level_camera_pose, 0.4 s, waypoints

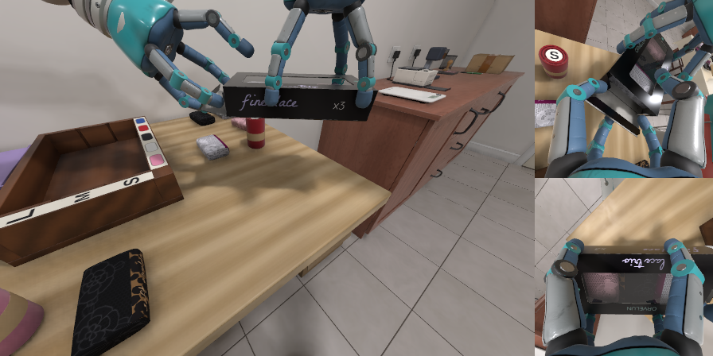R 59 53 266, 0 100 1, -68 -1 74, 126, tips 0 -72 122, 72 0 122, 0 72 122, -72 0 122. L -65 58 272, 79 61 -1, 61 -79 -5, 69, tips 0 60 123, 38 0 123, 0 -22 123, -38 0 123. Base. Camera 213, 0 62 78, 100 0 0
R515513317500600501432499574126t500500500i500500500m500500500r500500500 L484515318579561499561421495069t500500500i500500500m500500500r500500500 B500500500

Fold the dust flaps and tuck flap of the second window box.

R515513317500600501432499574116t499516504i482497505m497480505r518497505 L485514318573568498568427494068t500501500i499500500m500501500
